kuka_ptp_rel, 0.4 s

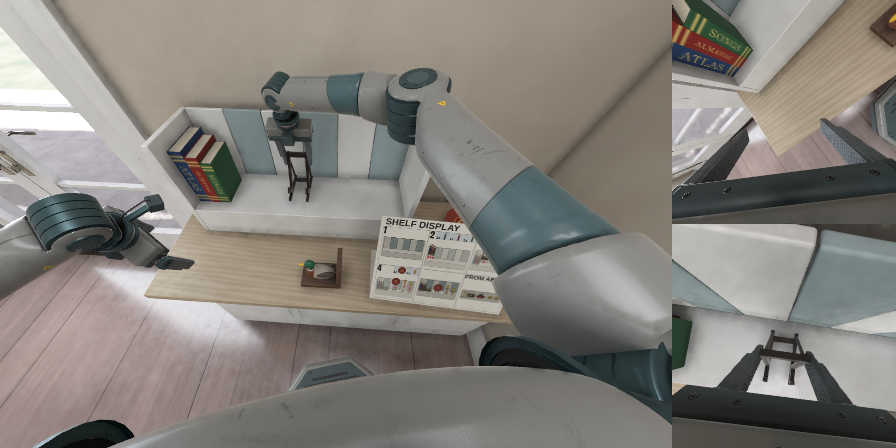R joints 93 2 -104 55 -94 74 69, 800 7 1034, 26 -6 -96, -23 -97 0, 74. L joints 44 65 -46 140 -127 99 14, 503 362 1031, 42 11 -90, -64 -66 -39, 128. Torso joints 806. Base. Camera 130 -10 1524, 60 -11 -79, -17 -99 0

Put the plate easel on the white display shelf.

R: PTP_REL {A1 0.07, A2 0.34, A3 -0.02, A4 0.39, A5 -0.02, A6 -0.02, A7 0.04}
R: GRIP(63.6)
